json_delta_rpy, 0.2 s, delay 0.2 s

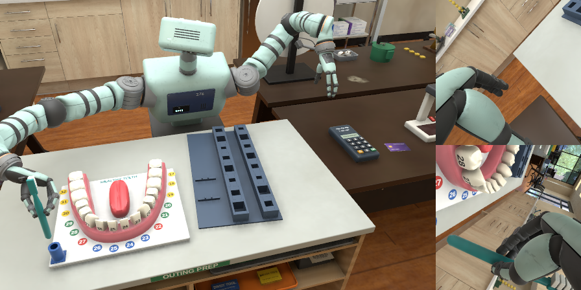R 726 -451 170, 85 11 -51, -15 99 -4, 9, tips 12 28 104, 18 49 106, 3 50 105. L 417 413 221, 0 0 -100, -100 0 0, 81, tips 13 10 103, 18 -89 104, 3 -90 105. Base. Camera 1342 -210 733, -79 21 -58, 26 97 0

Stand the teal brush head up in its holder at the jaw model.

{"right": {"position": {"x": 0.0, "y": -0.1, "z": -10.2}, "rotation": {"roll": -0.1, "pitch": -0.3, "yaw": 0.1}, "grip": 0.00}}
